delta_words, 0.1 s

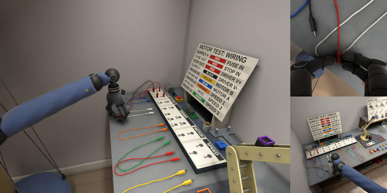R -165 533 725, 2 100 -3, 82 -3 -57, 19, tips 0 -21 158, 15 20 160, -15 20 160. Base. Camera 538, 0 47 88, 100 0 0

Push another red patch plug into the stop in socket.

R right 4 down 2 away 6 tipaway 0 open 1t500501500i500499500m500499500 B500500500
